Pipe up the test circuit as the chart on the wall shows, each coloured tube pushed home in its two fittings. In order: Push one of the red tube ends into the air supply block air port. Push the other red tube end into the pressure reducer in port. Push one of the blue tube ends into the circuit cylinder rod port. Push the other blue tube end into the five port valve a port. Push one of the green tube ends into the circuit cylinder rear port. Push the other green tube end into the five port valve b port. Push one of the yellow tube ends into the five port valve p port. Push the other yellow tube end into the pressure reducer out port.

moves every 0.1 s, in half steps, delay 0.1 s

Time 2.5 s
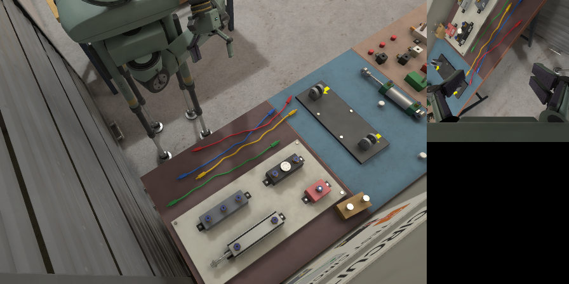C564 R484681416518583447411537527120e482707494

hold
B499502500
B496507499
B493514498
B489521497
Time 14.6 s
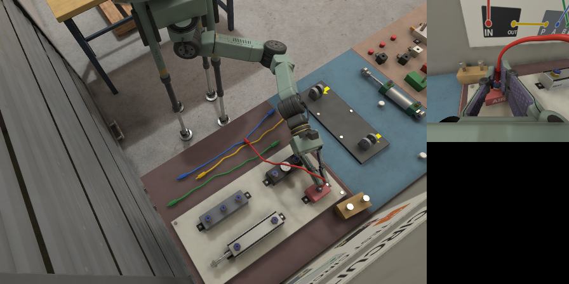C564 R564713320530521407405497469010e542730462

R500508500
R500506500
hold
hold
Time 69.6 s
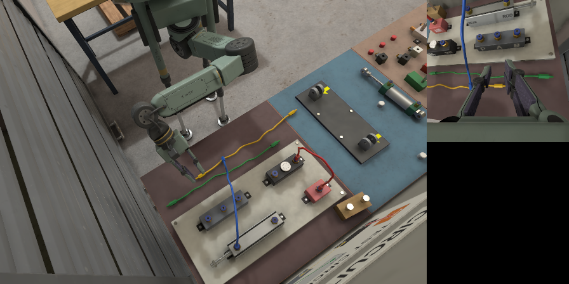C564 R469712332545579459417522449026e513674416

R557530574532512517500
R555538558531510515500
R548540543525510512500
R535532528519506510500
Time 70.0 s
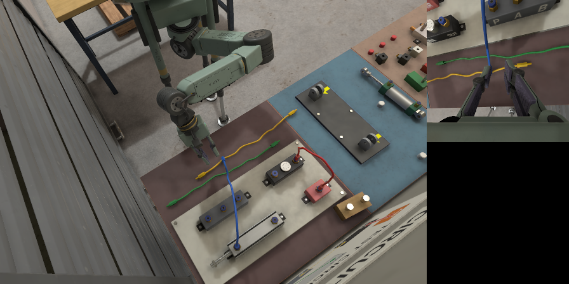C564 R479717346534590473411521460026e522679424

R519518512
R506508503504500502500
hold
hold
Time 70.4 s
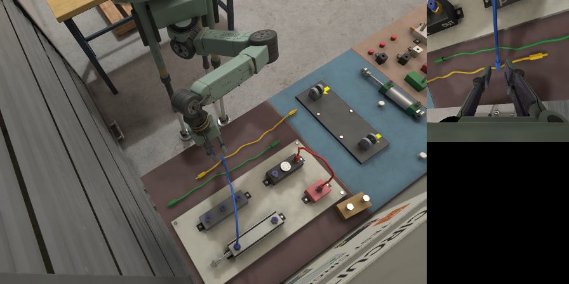C564 R484722349528594480409520465026e526683427

R502502500496502498500
R502508500490502497500
R504516498482502494500
R506522497478502494500
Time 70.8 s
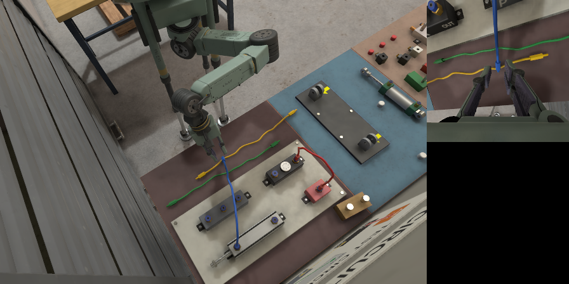C564 R484723349530592475409520465026e528683429

R509528491482502494500
R509530487490502497500
R509528487
R509522491498500500500
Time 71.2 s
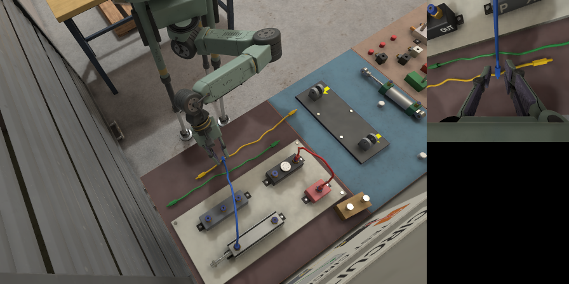C564 R486728347532588465409519464026e530686432

R507512495
hold
hold
hold
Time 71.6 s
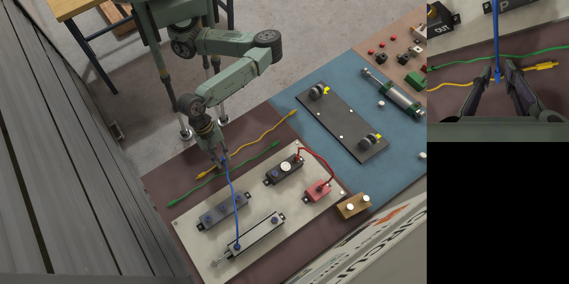C564 R487731346533588465409519464026e530687432

R500502502
R502504502
R502504500
hold
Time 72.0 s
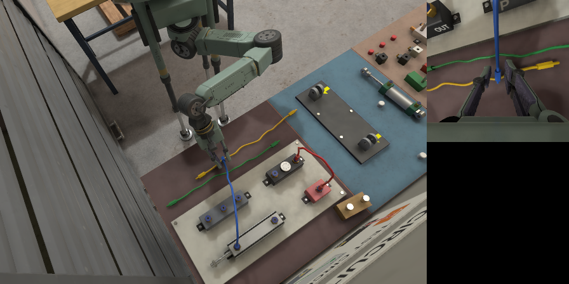C564 R487731346533588465409519464026e531688432

hold
hold
R500500500500500500473
hold
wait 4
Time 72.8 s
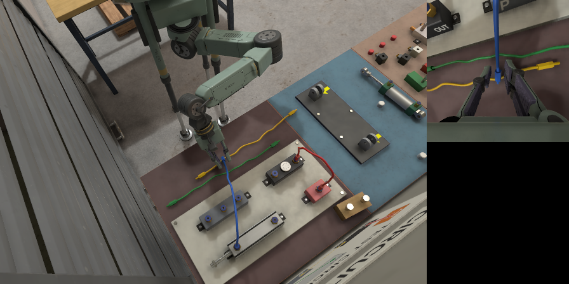C564 R487731346532588465409519464021e531688432

hold
hold
hold
hold
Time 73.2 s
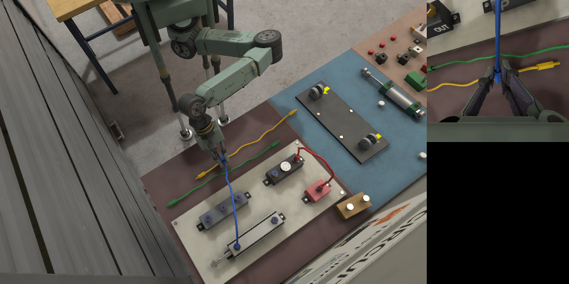C564 R487731346532588465409519464011e531688432

hold
hold
hold
hold
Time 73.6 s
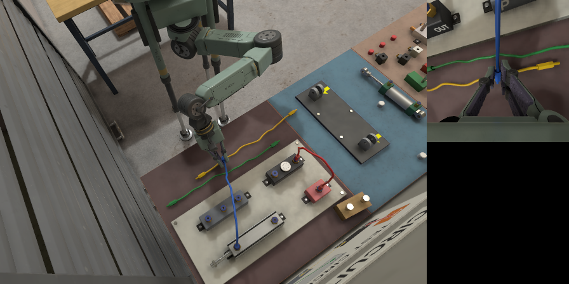C564 R487731346532588465409519464010e531688432

R498486496494500497500
R499468490486500497500
R498450482478502496500
R497442474474502495500
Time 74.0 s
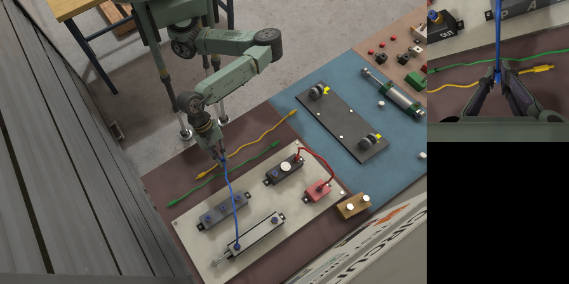C564 R487725344534584457409518463010e531686433

R494442463470502495500
R492446455466500495500
R491454445464500495500
R492462441467502493500
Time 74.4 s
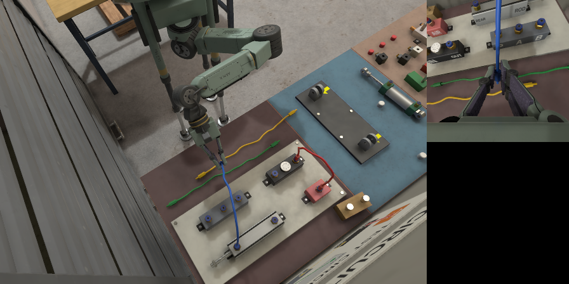C564 R486715337537572441409513460010e530683433

R490468435465502493500
R491476433465502493500
R491480427464502495500
R495486427466502495500
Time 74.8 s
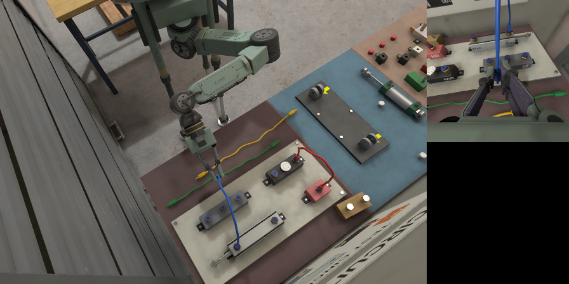C564 R484708321539551424410507458010e527684428

R503494430468502495500
R511500433471500493500
R516506443474500495500
R516510457480502496500
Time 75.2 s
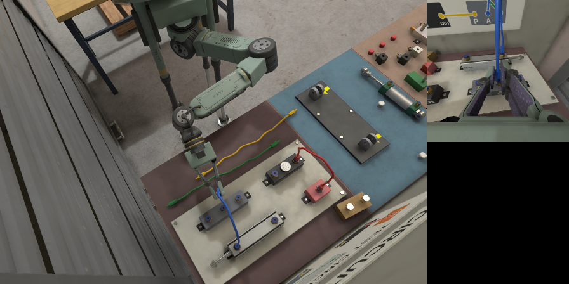C564 R485707307541533415410501457010e525690422

R510508479
R505504492496500500500
hold
hold
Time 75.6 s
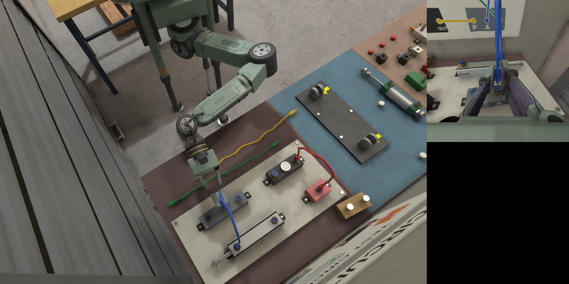C564 R487709304540528413409500458010e526693421

R502506500
R500512500
R500516500498500500500
R500518500
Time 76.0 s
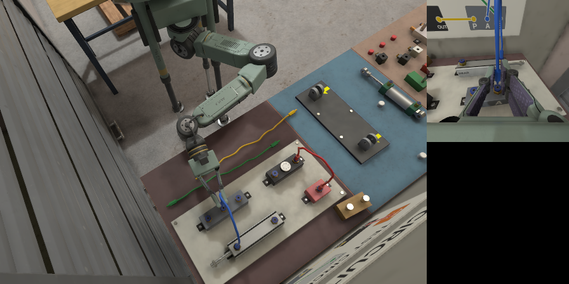C564 R487711304540528413409500458010e526694421

R502516500
R500514500
R500512500
R500510500
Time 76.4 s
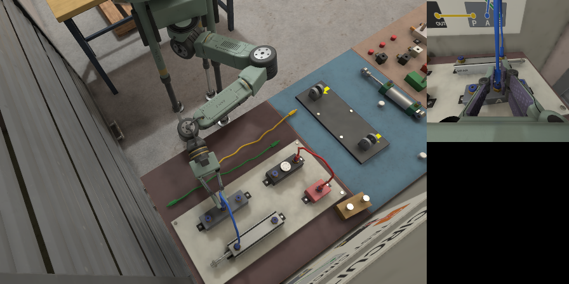C564 R487714304540528413409500458010e526696421

R500510500
R500510500
R500512500
R500514500
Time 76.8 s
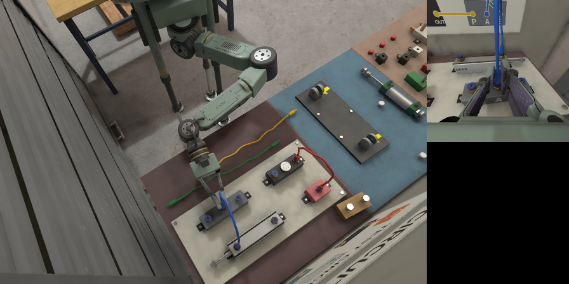C564 R487715304540527413409499458010e527697421

hold
hold
hold
R500512500
R500518500504500500500
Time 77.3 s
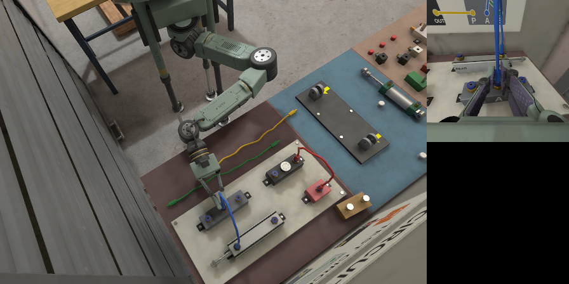C564 R487716304540527413409499458010e526698421

R500522498506500503500
R500528498
R500532498508500503500
R500534498
